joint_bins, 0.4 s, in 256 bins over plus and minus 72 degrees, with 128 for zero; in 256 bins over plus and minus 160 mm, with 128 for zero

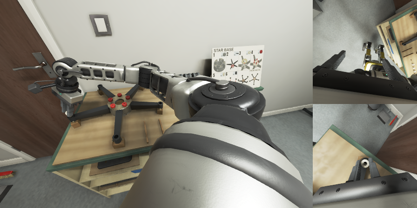R joints 73 36 -66 78 -101 74 -56, 588 -155 112, 28 34 -90, 96 -1 29, 23. L joints 169 40 -124 89 -34 116 -136, 295 235 485, 0 0 -100, 0 -100 0, 110. Torso joints 370. Base. Head -60 42. Camera 82 -73 450, 37 -64 -67, -87 -50 0

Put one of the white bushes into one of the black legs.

135 112 127 94 140 146 116 1 128 128 128 128 128 128 128 255 128 128 128 128 128 128
